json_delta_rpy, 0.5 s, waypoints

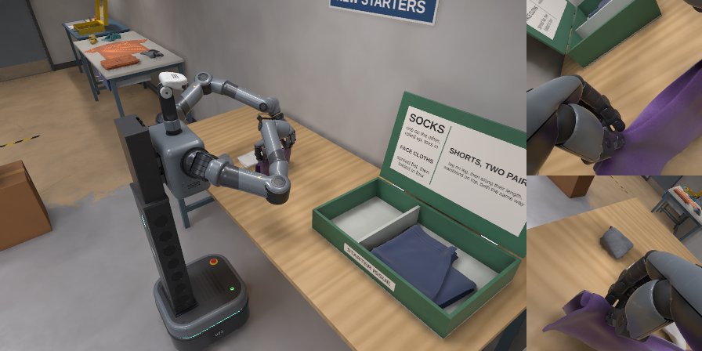R 426 -64 145, -1 0 -100, -23 97 0, 1, tips 15 42 121, 25 60 125, 6 59 125, -13 54 121. L 591 -14 144, 1 0 -100, -24 97 0, 0, tips 17 -43 122, 25 -59 125, 6 -58 125, -13 -52 121. Base. Camera -310 -1376 1076, 40 72 -56, 85 -52 -6

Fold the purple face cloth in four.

{"right": {"position": {"x": 1.2, "y": 7.4, "z": 2.0}, "rotation": {"roll": 0.6, "pitch": -0.3, "yaw": -0.3}, "grip": 0.00, "thumb": {"thumb_x": 7.1, "thumb_y": 32.1, "thumb_z": -18.4}, "index": {"index_x": -2.0, "index_y": -24.1, "index_z": -11.1}, "middle": {"middle_x": 0.0, "middle_y": -13.0, "middle_z": -6.0}, "ring": {"ring_x": -0.2, "ring_y": -0.3, "ring_z": -0.5}}, "left": {"position": {"x": 1.4, "y": 6.9, "z": 2.1}, "rotation": {"roll": 0.1, "pitch": 0.0, "yaw": 0.5}, "thumb": {"thumb_x": 5.6, "thumb_y": -33.5, "thumb_z": -19.8}, "index": {"index_x": -2.0, "index_y": 25.9, "index_z": -12.1}, "middle": {"middle_x": 0.0, "middle_y": 12.5, "middle_z": -6.2}, "ring": {"ring_x": -0.2, "ring_y": -1.2, "ring_z": 0.0}}}
